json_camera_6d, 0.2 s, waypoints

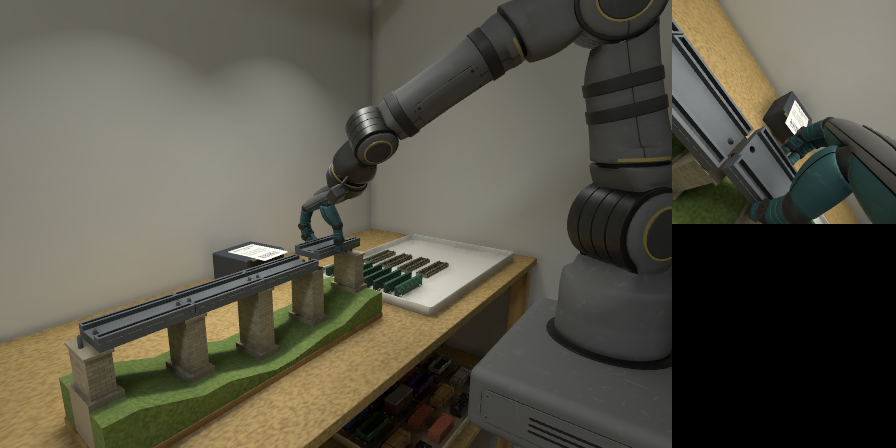R -21 33 708, 9 91 39, -76 -19 62, 50, tips 13 8 104, 18 70 105, 4 71 105. Base. Camera 1181, -1 -97 -23
{"arm": {"position": [-0.021, 0.033, 0.708], "rotation": [-0.641, 0.358, -0.679, -0.762, -0.187, 0.620], "gripper": 0.050, "thumb": [0.013, 0.008, 0.104], "index": [0.018, 0.070, 0.105], "middle": [0.004, 0.071, 0.105]}, "base": [0.000, 0.000, 0.000]}

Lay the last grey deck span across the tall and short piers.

{"arm": {"position": [-0.021, 0.039, 0.708], "rotation": [-0.641, 0.358, -0.679, -0.762, -0.187, 0.620], "gripper": 0.035, "thumb": [0.015, 0.036, 0.099], "index": [0.018, 0.052, 0.102], "middle": [0.004, 0.060, 0.103]}, "base": [0.000, 0.000, 0.000]}
